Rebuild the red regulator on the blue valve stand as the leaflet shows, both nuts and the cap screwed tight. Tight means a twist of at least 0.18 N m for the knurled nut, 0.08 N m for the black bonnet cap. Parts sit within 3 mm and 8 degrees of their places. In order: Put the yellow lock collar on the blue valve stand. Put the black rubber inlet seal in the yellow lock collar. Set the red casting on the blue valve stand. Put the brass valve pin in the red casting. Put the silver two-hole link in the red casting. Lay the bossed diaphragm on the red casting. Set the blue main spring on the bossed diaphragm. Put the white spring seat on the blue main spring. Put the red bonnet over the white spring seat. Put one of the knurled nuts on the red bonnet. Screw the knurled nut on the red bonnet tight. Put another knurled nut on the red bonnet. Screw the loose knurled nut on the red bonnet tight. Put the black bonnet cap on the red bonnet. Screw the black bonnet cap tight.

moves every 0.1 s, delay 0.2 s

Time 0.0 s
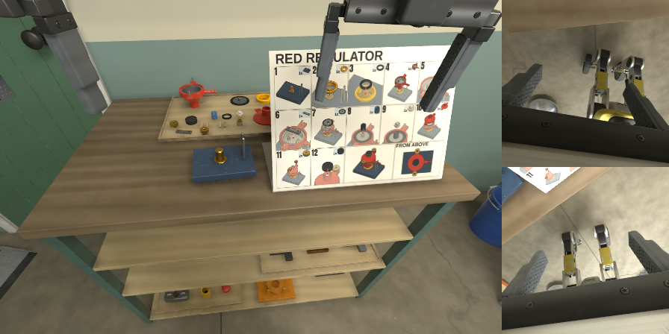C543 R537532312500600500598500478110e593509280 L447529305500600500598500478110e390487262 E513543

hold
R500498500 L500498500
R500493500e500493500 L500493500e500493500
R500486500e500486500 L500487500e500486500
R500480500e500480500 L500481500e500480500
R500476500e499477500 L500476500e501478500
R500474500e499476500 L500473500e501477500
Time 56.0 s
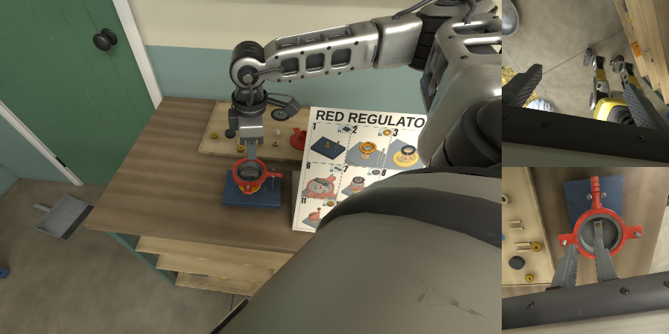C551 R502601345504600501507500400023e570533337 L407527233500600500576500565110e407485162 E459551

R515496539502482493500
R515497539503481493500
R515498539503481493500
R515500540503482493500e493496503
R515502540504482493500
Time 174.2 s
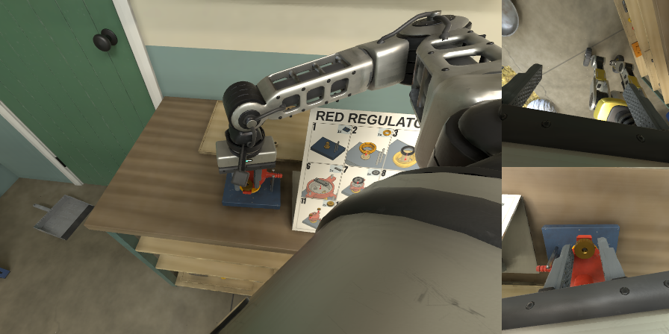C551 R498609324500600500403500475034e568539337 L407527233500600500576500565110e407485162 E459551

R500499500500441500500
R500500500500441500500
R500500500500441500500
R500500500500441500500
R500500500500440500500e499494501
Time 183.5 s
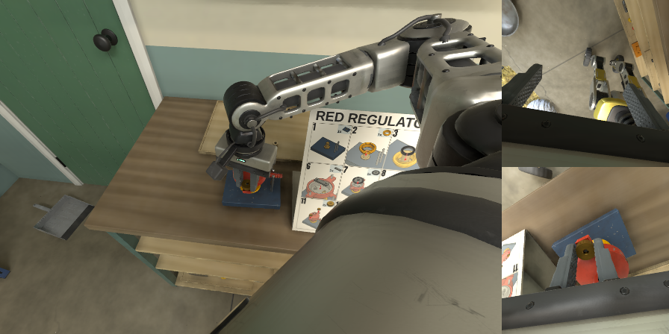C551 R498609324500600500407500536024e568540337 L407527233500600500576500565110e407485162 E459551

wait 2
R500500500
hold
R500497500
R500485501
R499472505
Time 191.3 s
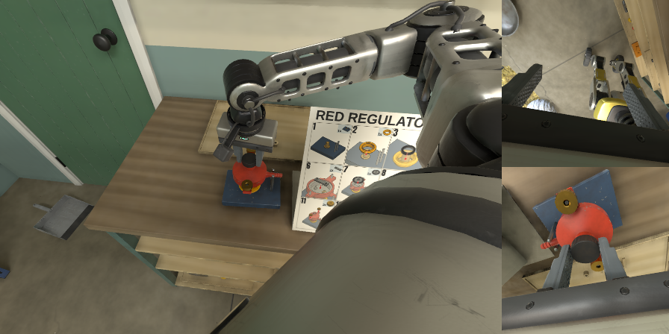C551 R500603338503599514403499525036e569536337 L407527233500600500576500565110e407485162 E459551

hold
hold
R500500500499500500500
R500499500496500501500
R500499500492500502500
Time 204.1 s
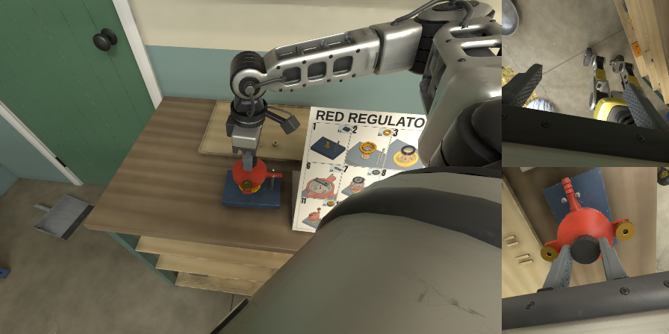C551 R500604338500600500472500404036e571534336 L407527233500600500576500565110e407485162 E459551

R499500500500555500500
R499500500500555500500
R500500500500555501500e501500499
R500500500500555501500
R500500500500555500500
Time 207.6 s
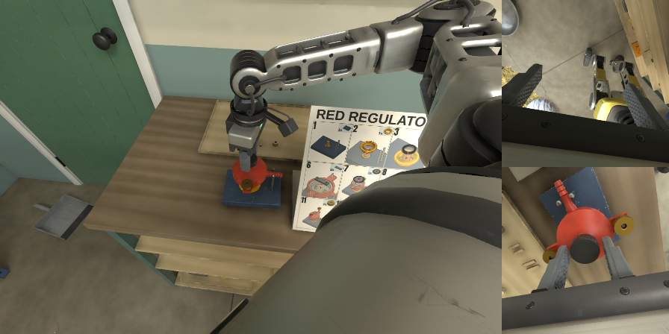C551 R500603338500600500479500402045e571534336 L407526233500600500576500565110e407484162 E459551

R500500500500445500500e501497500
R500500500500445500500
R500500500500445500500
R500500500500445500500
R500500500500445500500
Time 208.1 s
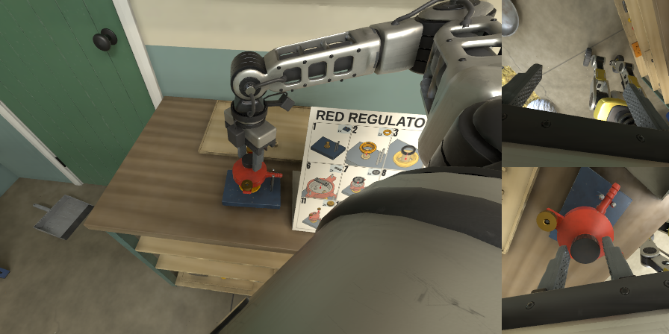C551 R500604338500600500571501430045e571534336 L407527233500600500576500565110e407484162 E459551

R500500500500445500500e498495501
R500500500500445500500
R500500500500445500500
R500500500500445499500
R500500500501448500500
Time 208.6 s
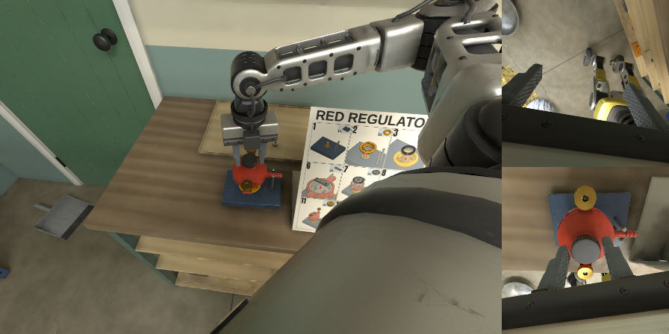C551 R500604338499600500597501524045e571533337 L407527233500600500576500565110e407485162 E459551

R500500500500457500500
R500500500500468500500
R500500500500482500500
R500500500
hold
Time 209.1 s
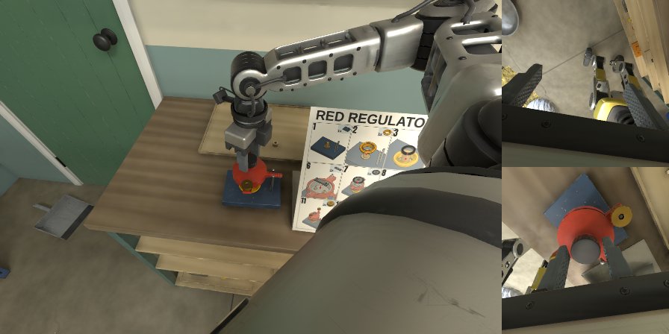C551 R500604338500600500547500588045e570533337 L407527233500600500576500565110e407485162 E459551

hold
R500500500500500500485
hold
hold
hold
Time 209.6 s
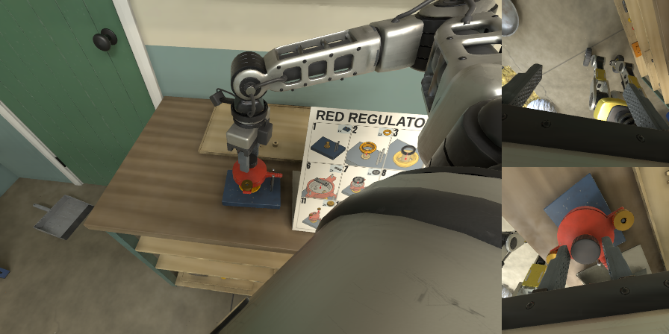C551 R500604338500600500542500591036e571533337 L407527233500600500576500565110e407484162 E459551

R500500500500503500500
R500500500500514500500
R500500500500527500500
R500500500500540500500e500499500
R500500500500550500500
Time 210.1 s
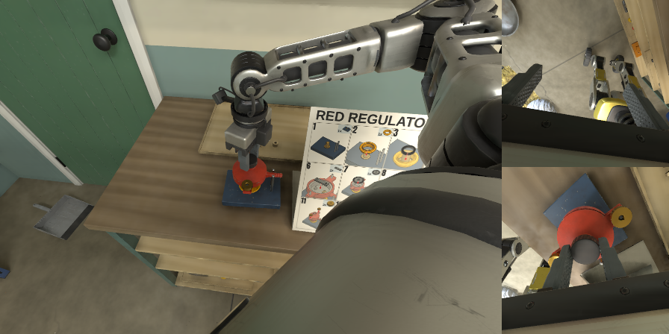C551 R500604338500600500554500584036e571533337 L407527233500600500576500565110e407485162 E459551

R500500500500554500500
R500500500500555500500
R500500500500555500500e501500500
R500500500500555500500
R500500500500555500500
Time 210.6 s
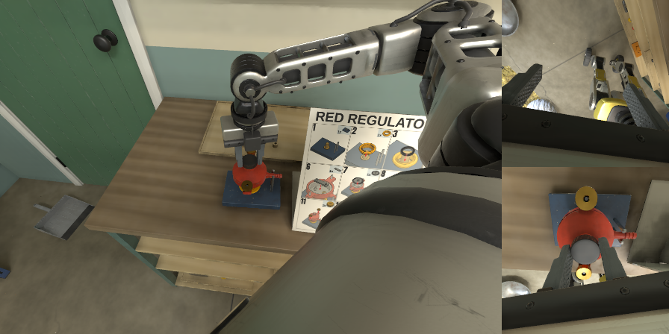C551 R500605338500600500600500507036e570534336 L407527233500600500576500565110e407485162 E459551

R500500500500555501500
R500500500500555501500e501498500
R500500500500555500500
R499500500500555500500
R499500500500555500500
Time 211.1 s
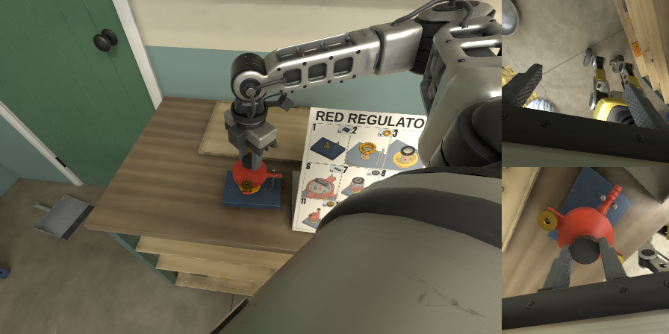C551 R500604338500600500559500419036e571534336 L407527233500600500576500565110e407484162 E459551

R500500500500555501500
R500500500500555501500
R500500500500555500500
R499500500500555500500e500500500
R499500500500555500500
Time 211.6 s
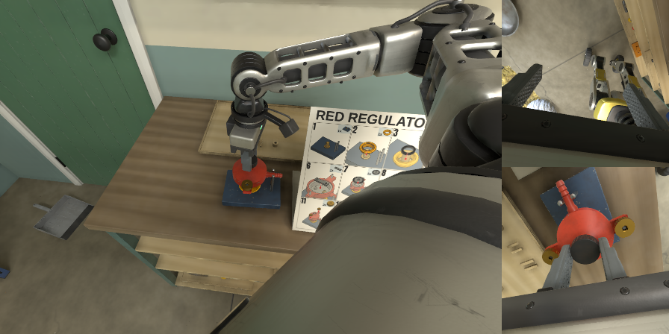C551 R500604338500600500462500407036e571535336 L407526233500600500576500565110e407484162 E459551

R500500500500555501500
R500500500501555501500
R500500500500555500500e500501500
R499500500500555500500
R500500500500555500500
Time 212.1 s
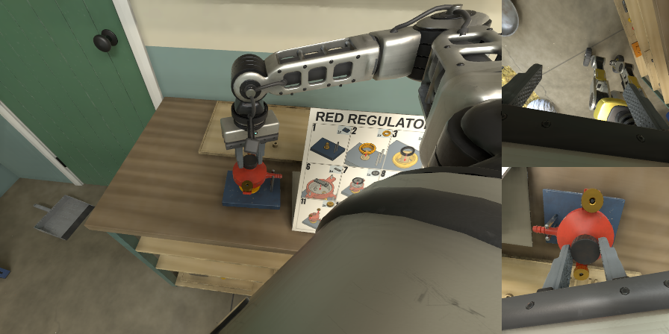C551 R500605338500600500400500493036e571536336 L407527233500600500576500565110e407485162 E459551

R500500500500554500500
R500500500500552500500e501500500
R500500500500544500500
R500500500500533500500
R500500500500518500500
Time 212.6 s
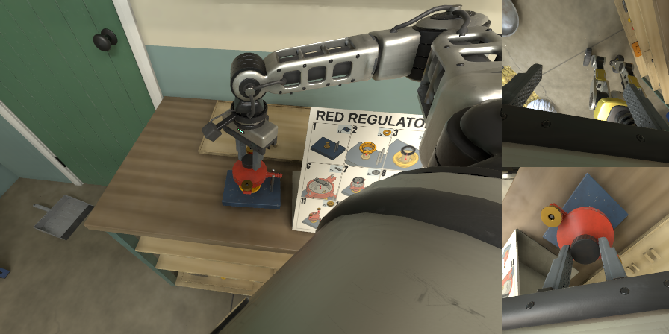C551 R500604338500600500431500572036e571537336 L407527233500600500576500565110e407484162 E459551

hold
hold
R500500500500499500514
R500500500500500500509
hold
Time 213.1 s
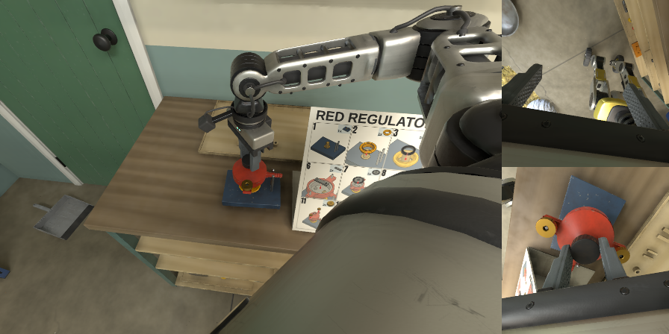C551 R500604338500600500449500586036e571537336 L407527233500600500576500565110e407485162 E459551

hold
hold
R500500500500492500500
R500500500500479500500
R500500500500465500500
R500500500500453500500e499495501
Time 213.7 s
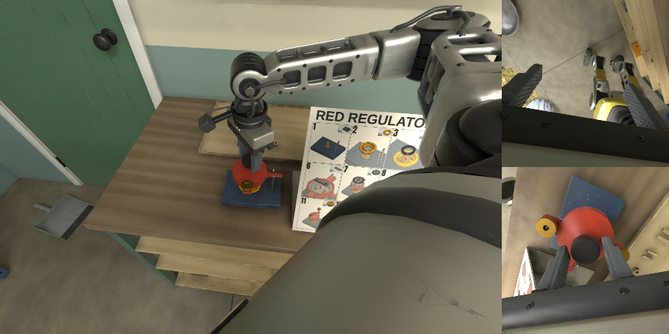C551 R500604338500600500445500584045e571537336 L407527233500600500576500565110e407485162 E459551

R500500500500447500500
R500500500500445500500
R500500500500444500500
R500500500500444500500
R500500500500444500500
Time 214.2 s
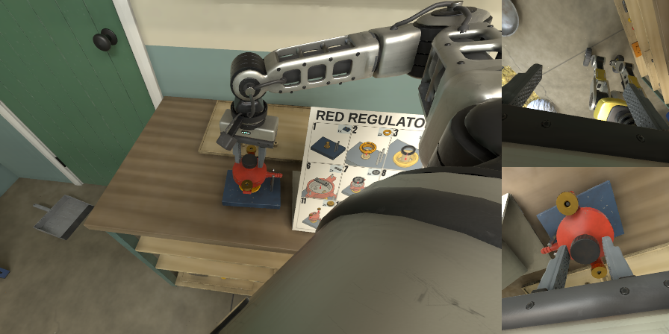C551 R500604338500600500401500515045e571536336 L407527233500600500576500565110e407485162 E459551

R500500500500444500500
R500500500500444500500e499495501
R500500500500444500500
R500500500500444500500
R500500500500444500500
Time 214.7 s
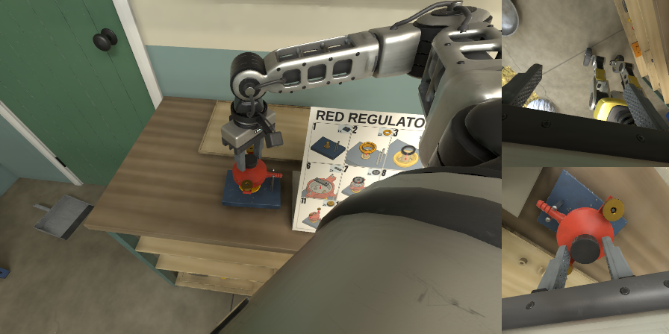C551 R500604338500600500436500423045e571535336 L407527233500600500576500565110e407485162 E459551

R500500500500444500500
R500500500500444500500
R500500500500444500500
R500500500500445500500e501497500
R500500500500451500500
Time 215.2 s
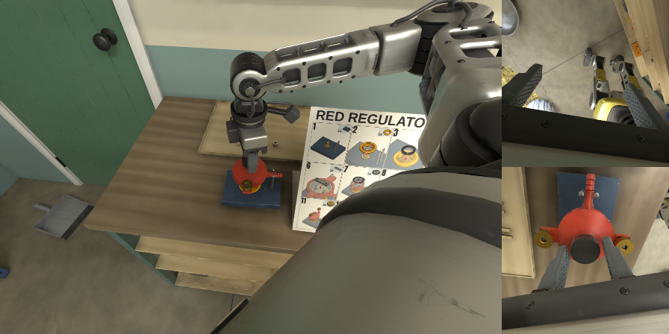C551 R500604338500600500534500406045e571535336 L407526233500600500576500565110e407484162 E459551

R500500500500461500500
R500500500500475500500
R500500500500489500500
hold
hold
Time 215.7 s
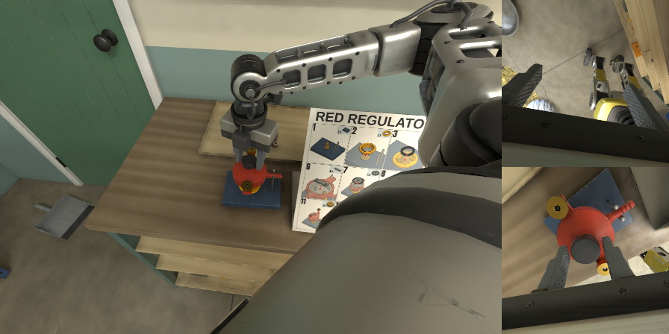C551 R500605338500600500590500457045e571535336 L407527233500600500576500565110e407485162 E459551

R500500500500500500485
hold
hold
hold
R500500500500503500500
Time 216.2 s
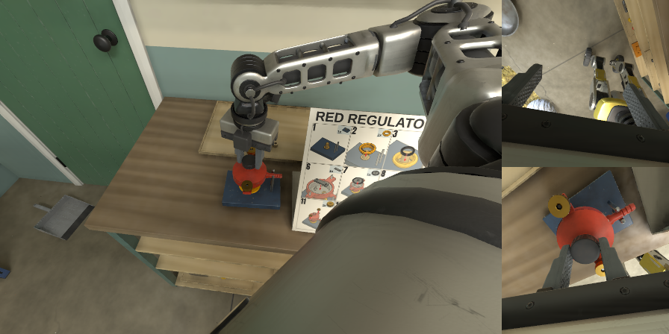C551 R500605338500600500592500460036e571535336 L407527233500600500576500565110e407485162 E459551

R500500500500514500500
R500500500500527500500
R500500500500540500500e500497501
R500500500500549500500
R500500500500554500500
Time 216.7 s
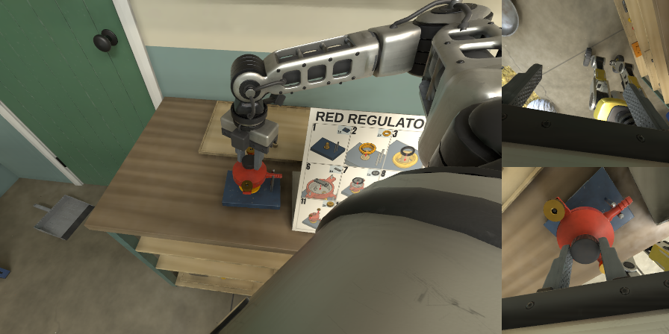C551 R500605338500600500581500442036e571535336 L407527233500600500576500565110e407485162 E459551

R500500500500555500500
R500500500500555500500
R500500500500554500500
R500500500500554500500
R500500500500555501500e501500499
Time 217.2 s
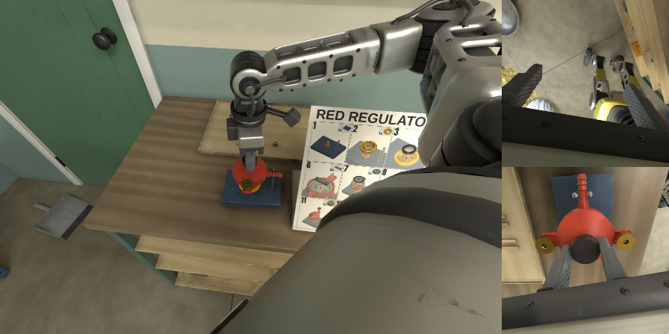C551 R500604338500600500499500400036e571534336 L407526233500600500576500565110e407484162 E459551

R500500500500555501500
R500500500500555500500
R499500500500555500500
R500500500500554500500
R500500500500554500500e501500500
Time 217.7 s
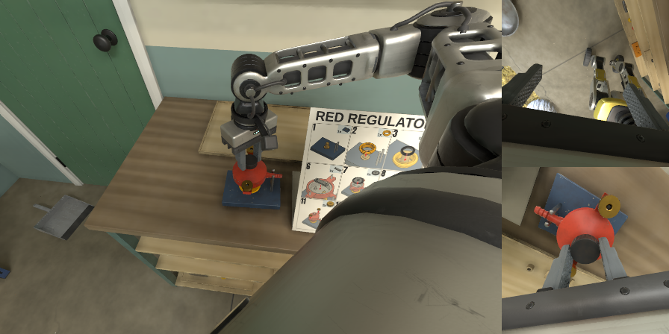C551 R500605338500600500415500447036e571536336 L407527233500600500576500565110e407485162 E459551

R500500500500552500500
R500500500500544500500
R500500500500533500500
R500500500500519500504
hold
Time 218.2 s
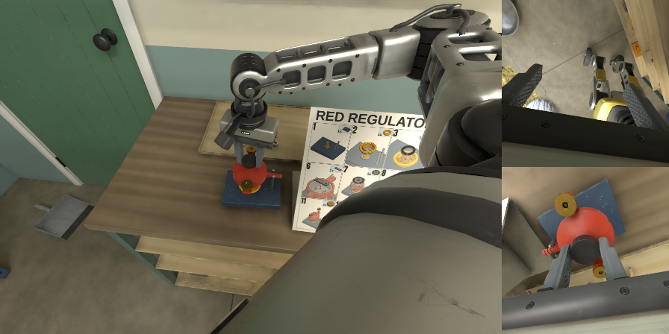C551 R500605338500600500407500536037e571537336 L407527233500600500576500565110e407485162 E459551

hold
R500500500500502500500
R500500500500502500504
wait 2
R500500500500506500500
R500500500500510500500
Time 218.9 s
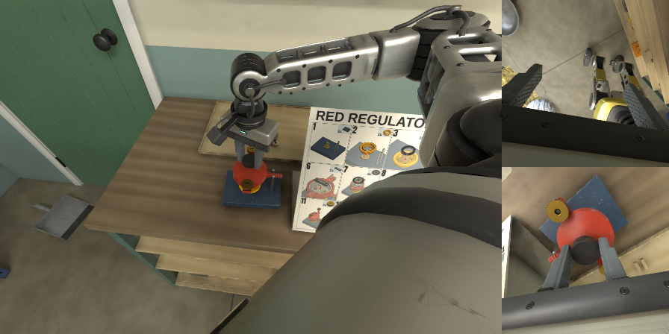C551 R500605338500600500414500550036e571537336 L407527233500600500576500565110e407485162 E459551

R500500500501509500500
R500500500
hold
hold
R500500500500502501539
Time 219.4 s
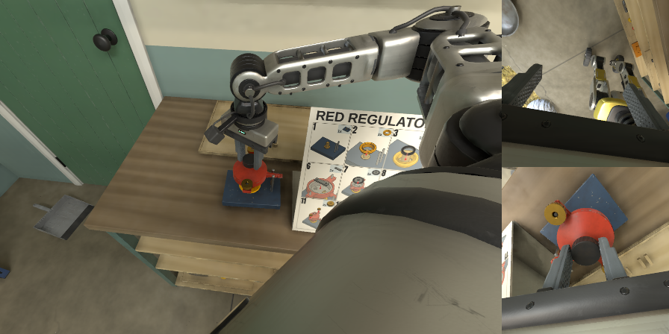C551 R500605338500600501418500557036e571537336 L407527233500600500576500565110e407485162 E459551

hold
hold
hold
hold
hold
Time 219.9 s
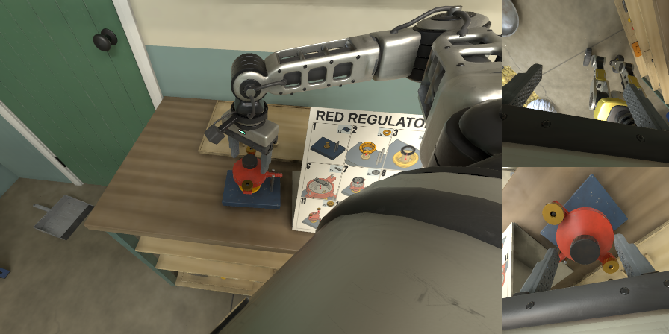C551 R500605338499600501419499558075e571537336 L407527233500600500576500565110e407485162 E459551

R500494500
R500482500
R502470498e502486500
R505461492e506485498
R510462483
R516472472
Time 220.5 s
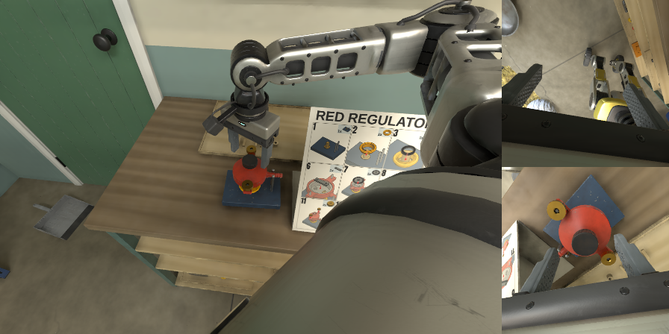C551 R500597338499600501419499559075e572534336 L407526233500600500576500565110e407484162 E459551

R519484466
R519491467
R515495474
R510497482499500499500
R506498489
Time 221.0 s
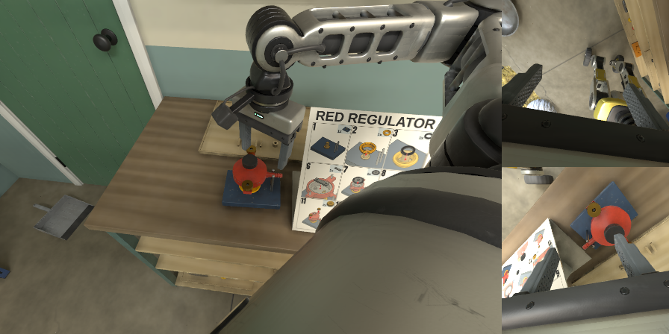C551 R508584324499600501419499559075e580530332 L407527233500600500576500565110e407485162 E459551

hold
hold
hold
hold
hold
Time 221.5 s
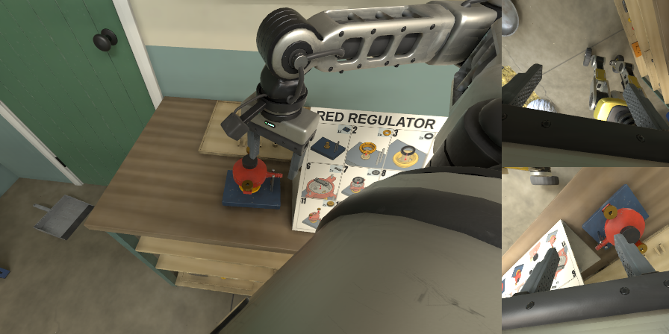C551 R511583318500600500419500559075e582530330 L407527233500600500576500565110e407485162 E459551

hold
hold
hold
hold
hold
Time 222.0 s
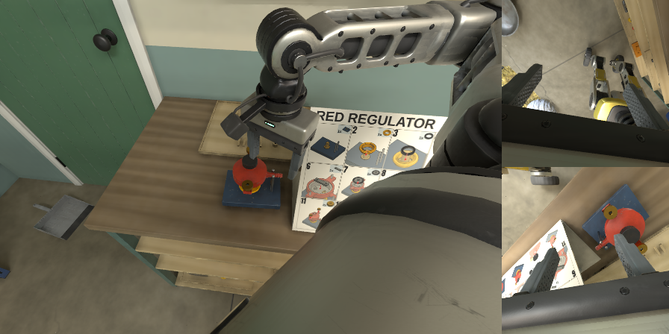C551 R511583318500600500419500559075e582530330 L407527233500600500576500565110e407485162 E459551

hold
hold
hold
hold
hold
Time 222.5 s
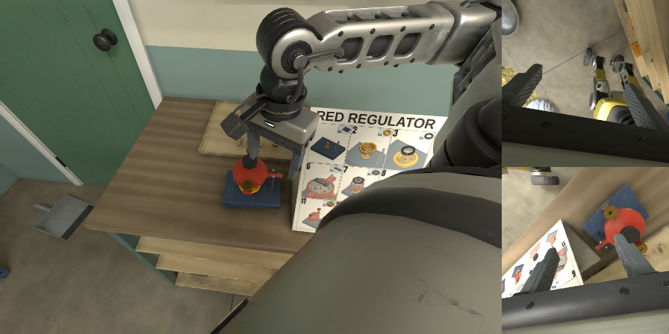C551 R511583318500600500419500559075e582530330 L407527233500600500576500565110e407485162 E459551

done
